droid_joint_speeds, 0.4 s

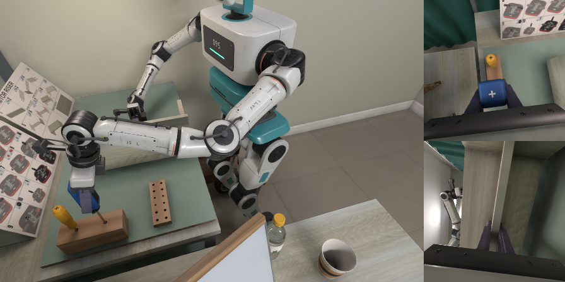R joints 43 48 -79 82 1 45 -39, 488 -59 890, 25 97 -2, -1 -1 -100, 16. L joints 76 21 -54 56 57 -89 13, 686 208 968, 30 -7 -95, -21 -98 0, 42. Torso joints 377. Base. Camera 541 703 1534, -33 -65 -69, -88 48 -4

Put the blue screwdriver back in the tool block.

[-0.06, -0.09, 0.01, -0.15, -0.01, 0.08, -0.06, 1.00, 0.00, 0.00, 0.00, -0.01, 0.00, 0.00, -0.01, 0.75, 0.000, 0.000, -0.001, -0.002]
